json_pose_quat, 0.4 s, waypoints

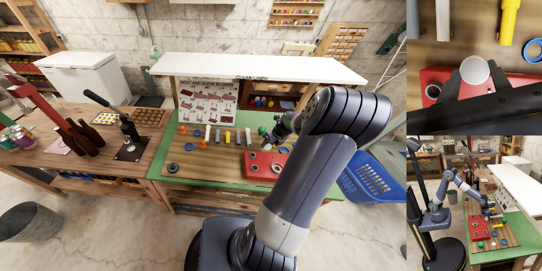R 540 -141 109, 21 6 -98, 34 -94 1, 48. Base. Camera 20 162 703, 68 8 -73, 11 -99 0
{"arm": {"position": [0.540, -0.141, 0.109], "rotation": [0.012, -0.978, -0.175, -0.111], "gripper": 0.048}, "base": [0.000, 0.000, 0.000]}

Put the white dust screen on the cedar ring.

{"arm": {"position": [0.444, -0.168, 0.131], "rotation": [0.006, -0.995, -0.036, -0.095], "gripper": 0.038}}
